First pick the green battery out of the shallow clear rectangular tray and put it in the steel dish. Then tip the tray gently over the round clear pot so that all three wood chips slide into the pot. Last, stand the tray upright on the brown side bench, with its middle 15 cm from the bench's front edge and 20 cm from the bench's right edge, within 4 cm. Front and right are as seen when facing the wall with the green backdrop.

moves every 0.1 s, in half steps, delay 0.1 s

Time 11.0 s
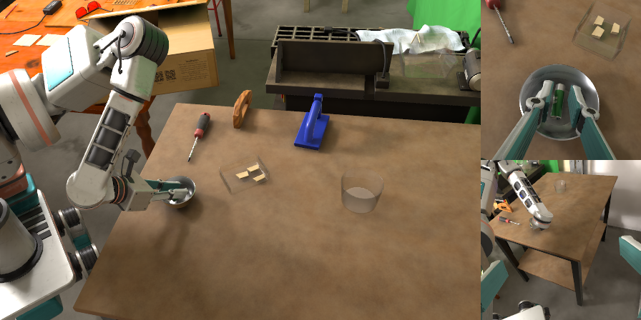C546 R314607348585546526532495405144e227645293 L441704431559564549565499424023e436608454

L516382500501514498540
L552398515502522497540
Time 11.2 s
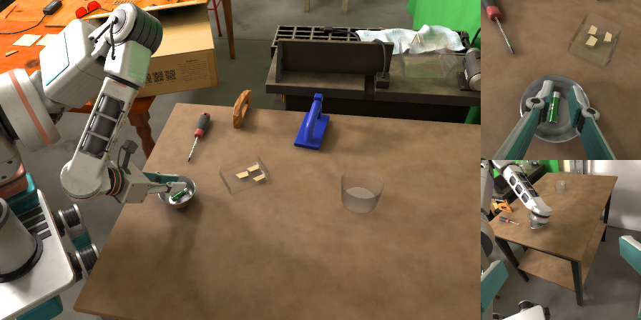C546 R314607348585546526532495405144e227645293 L441697430560565548563499422023e435605456

L588428531502524497540e465466622
L618466544502526497540
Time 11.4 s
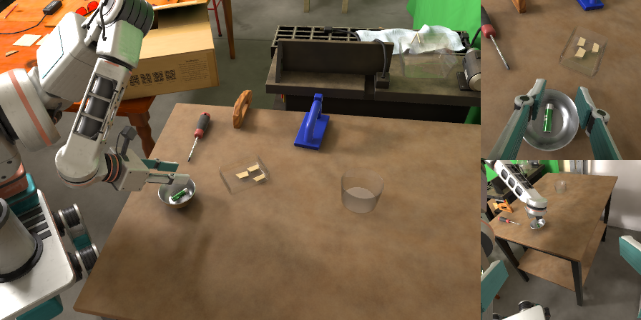C546 R314607348585545526532495405144e227645293 L445689431563564544558499419057e431599464

L631494550502526497540
L630520549504526495540
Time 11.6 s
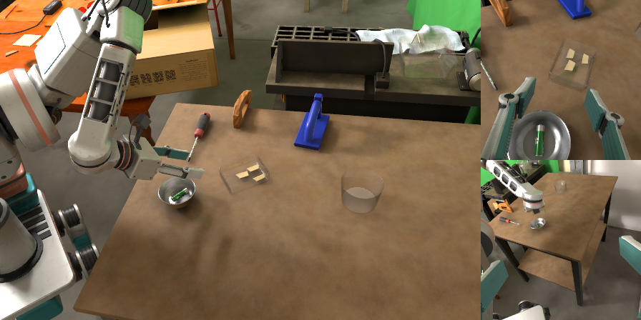C546 R314607348585545527532495405144e227645293 L457686436566564539551499414094e428599480

L619536546504524495526
L600546538502520497500
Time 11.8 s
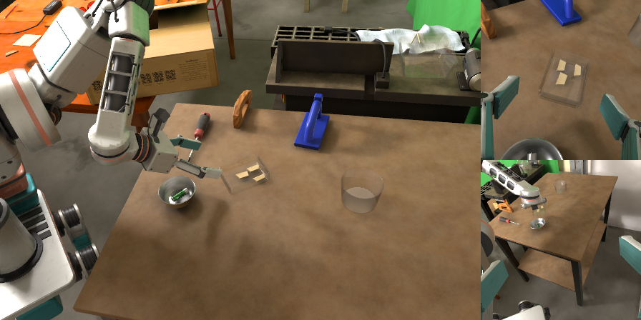C546 R314607348585545526532495405144e227645293 L465687439569563536547500411114e428600484

L579548529502518497500e505530539
L549536518e502514517
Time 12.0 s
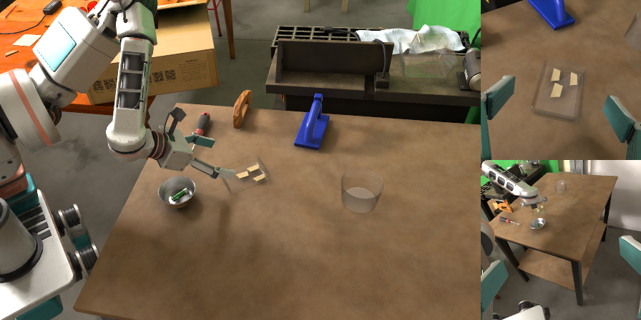C546 R314607348585546526532495405144e227645293 L473691442571563532542500409120e428603491

L525520510
hold
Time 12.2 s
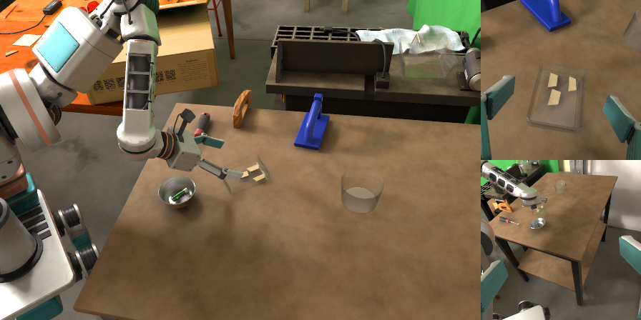C546 R314607348585546526532495405144e227645293 L477694444572562530538500408120e428605493

hold
hold
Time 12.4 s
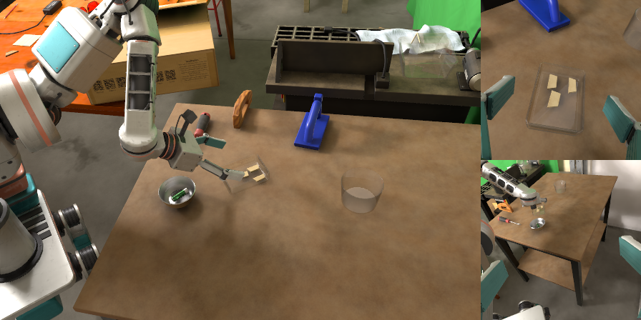C546 R314607348585546526532495405144e227645293 L477694444573562530538500408120e428605493

hold
L521524506500498500500e511510493
L539548512e518514481
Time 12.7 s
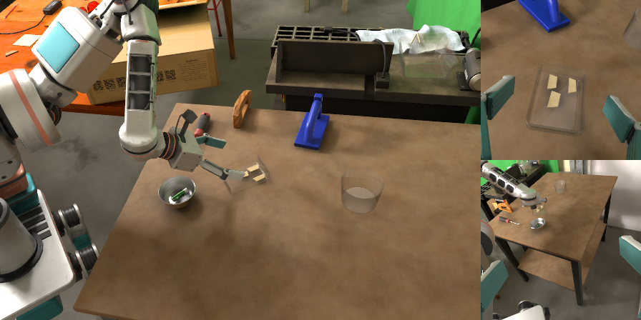C546 R314607348585546526532495405144e227645293 L478694444573562530538500407120e428605493

L550570517500496500500e527528478
L549574518e527528473
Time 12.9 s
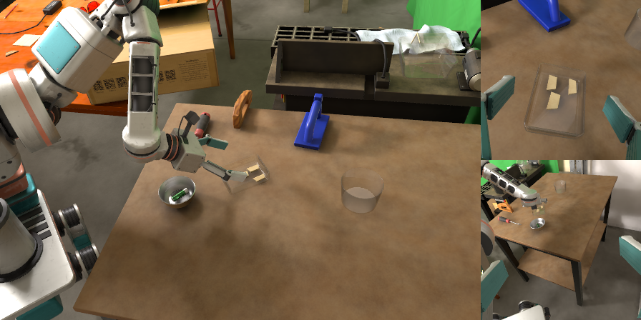C546 R314607348585546526532495405144e227645293 L480697445573562531539500408120e429606492

L539566515e521520473
L529550512e516514480
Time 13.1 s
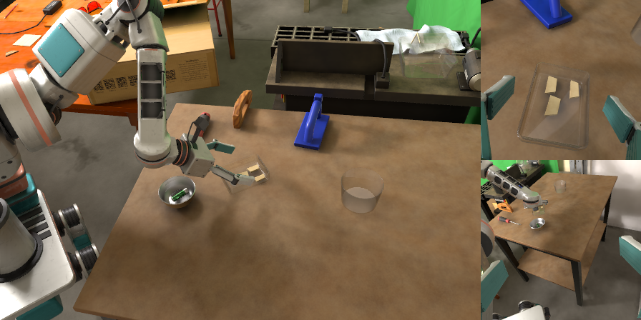C546 R314607348585546526532495405144e227645293 L485705446572562532540500408120e432609488

L517532508
hold
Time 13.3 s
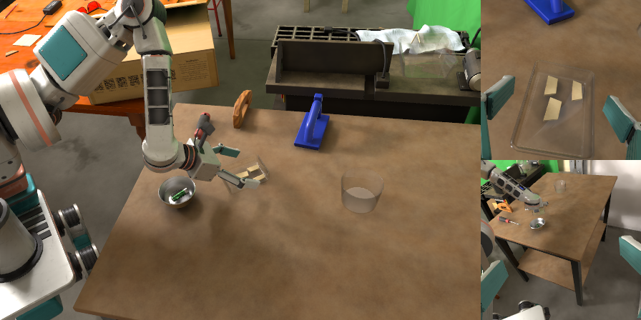C546 R314607348585546526532495405144e227645293 L487709447572561532540500408120e433610487

hold
L501502498500500500465
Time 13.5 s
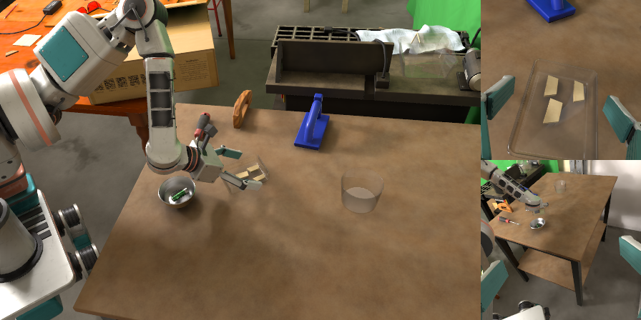C546 R314607348585546526532495405144e227645293 L488710448572562532540500408120e434610487

hold
hold
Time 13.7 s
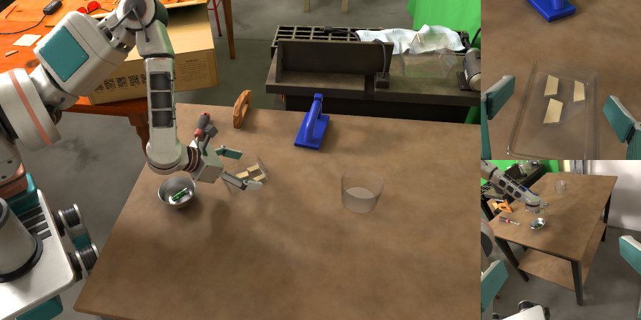C546 R314607348585546526532495405144e227645293 L488710448572562531540500408118e434611487

hold
hold
